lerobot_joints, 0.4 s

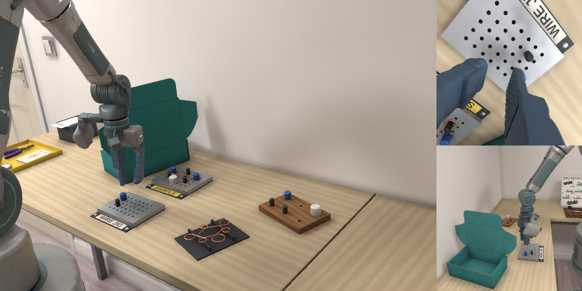R joints -27 25 120 3 35 -11, 434 215 882, -1 2 -100, -59 80 3, 26. Torso joints 138. Base. Camera -92 -776 1372, 61 70 -36, 73 -68 -9
{"j1.pos": -27.2, "j2.pos": 25.0, "j3.pos": 119.9, "j4.pos": 2.7, "j5.pos": 35.0, "j6.pos": -11.4, "grip.pos": 29, "t1.pos": 137.7, "forward.pos": 0.0, "left.pos": 0.0, "turn_left.pos": 0.0}

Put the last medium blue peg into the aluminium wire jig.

{"j1.pos": -14.8, "j2.pos": 23.6, "j3.pos": 121.2, "j4.pos": 2.1, "j5.pos": 35.5, "j6.pos": -16.5, "grip.pos": 29, "t1.pos": 137.7, "forward.pos": 0.2, "left.pos": 0.0, "turn_left.pos": 0.0}
